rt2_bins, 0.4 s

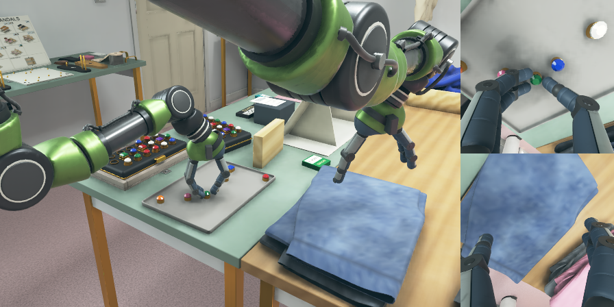R 722 -22 160, 18 6 -98, 91 -39 15, 126, tips 0 -75 146, 12 74 147, -12 74 147. L 528 294 27, 0 0 -100, 94 -35 0, 14, tips 0 16 145, 12 -15 147, -12 -16 146. Camera 108 -409 503, 52 74 -42, 82 -57 -1

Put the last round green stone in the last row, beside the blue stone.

0 128 128 128 128 128 128 0 128 128 128 128 128 128 128 128 128 128 128 128 128 128 128 255 128 128 128 128 129 128 128 132 128
